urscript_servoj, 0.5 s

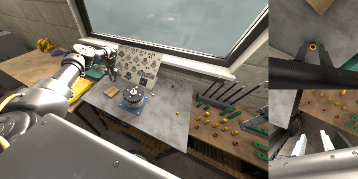R joints 135 50 -125 123 -76 23 124, 431 -360 251, 0 0 -100, 54 -84 0, 39. L joints 88 31 -120 42 -67 21 -59, 637 460 18, 0 0 -100, -26 97 1, 31. Torso joints 764. Base. Head 22 49. Camera 123 30 607, 61 25 -75, 38 -92 0
servoj([2.3479, 0.8812, -2.1833, 2.1550, -1.3318, 0.3973, 2.1692]) # right
rq_move(165) # right
servoj([1.5367, 0.5372, -2.0990, 0.7312, -1.1694, 0.3727, -1.0285]) # left
rq_move(183) # left
set_torso([0.764])
set_base([0.000, 0.000, 0.0000])
set_head([0.3906, 0.8516])

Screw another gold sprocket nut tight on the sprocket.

servoj([1.5325, 0.5346, -2.1003, 0.7255, -1.1661, 0.3745, -1.0297]) # left
rq_move(255) # left
set_base([0.000, 0.000, -0.0004])
